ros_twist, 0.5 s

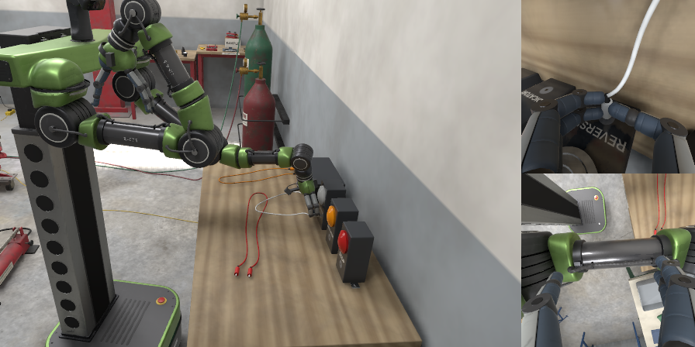R 251 -229 1309, 0 0 -100, 100 0 0, 126, tips 0 -75 146, 12 74 147, -12 74 147. L 793 84 835, 32 -38 -86, -11 89 -44, 4, tips 0 9 126, 12 -12 131, -12 -13 131. Base. Camera 717 -1168 1614, -9 89 -44, 99 13 5

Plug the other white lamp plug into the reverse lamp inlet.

right_twist: {linear: {x: 0.000, y: 0.000, z: 0.000}, angular: {x: 0.00, y: 0.00, z: 0.00}}
right_gripper: {position: 0.126}
right_thumb: {thumb_x: 0.000, thumb_y: 0.000, thumb_z: 0.000}
right_index: {index_x: 0.000, index_y: 0.000, index_z: 0.000}
right_middle: {middle_x: 0.000, middle_y: 0.000, middle_z: 0.000}
left_twist: {linear: {x: 0.013, y: 0.003, z: 0.001}, angular: {x: 0.00, y: 0.03, z: 0.01}}
left_gripper: {position: 0.000}
left_thumb: {thumb_x: 0.000, thumb_y: 0.000, thumb_z: 0.000}
left_index: {index_x: 0.000, index_y: 0.000, index_z: 0.000}
left_middle: {middle_x: 0.000, middle_y: 0.000, middle_z: 0.000}
cmd_vel: {linear: {x: -0.001, y: 0.000}, angular: {z: 0.000}}
